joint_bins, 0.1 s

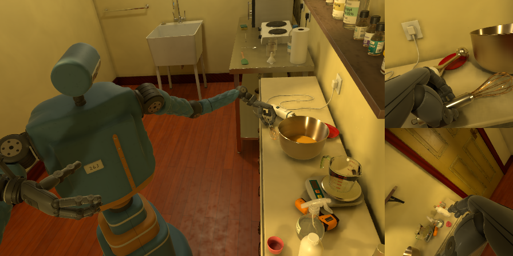R joints 59 36 -13 128 -99 81 -72, 445 -99 427, -10 98 -19, 94 2 -35, 96, tips 17 -13 122, 29 106 124, 6 107 125, -18 107 121. L joints -18 44 82 52 74 -63 -27, 170 845 19, 46 -14 -87, -55 -82 -16, 15, tips 17 -30 123, 25 -62 125, 6 -61 124, -14 -42 57. Torso joints 346. Camera 1016 -96 885, -72 40 -57, 56 82 -13

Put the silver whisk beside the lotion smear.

128 128 128 128 128 128 128 255 128 128 128 128 128 128 128 128 128 128 128 128 128 128 128 128 128 128 128 2 126 136 130 129 124 130 128 125 130 128 128 128 128
